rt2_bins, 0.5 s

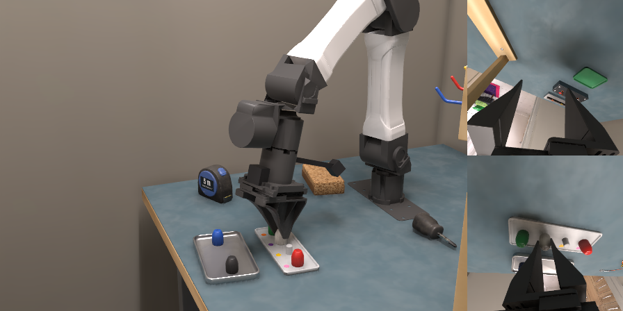R 329 -197 27, 24 9 -97, -37 93 -1, 19. L 242 378 127, 38 -2 -92, -26 96 -13, 75. Camera 706 667 501, -30 -89 -34, -94 33 -2

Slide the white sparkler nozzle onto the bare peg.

0 128 129 143 128 129 129 225 128 128 128 128 128 128 0
